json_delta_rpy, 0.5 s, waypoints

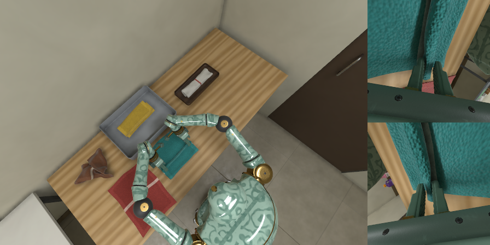R 564 -117 35, -61 1 -79, 79 -2 -61, 14. L 556 94 38, -62 -1 -79, -79 -4 62, 17. Base. Camera 382 69 1180, 25 -22 -94, -71 -70 -2

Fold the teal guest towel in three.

{"right": {"position": {"x": 8.9, "y": -0.4, "z": 0.5}, "rotation": {"roll": 0.0, "pitch": -1.0, "yaw": 0.0}, "grip": 0.20}, "left": {"position": {"x": 9.5, "y": -0.1, "z": 0.6}, "rotation": {"roll": -0.1, "pitch": -1.3, "yaw": 0.0}, "grip": 0.20}, "base": {"forward": 0.0, "left": -0.1, "turn_left": 0.0}}
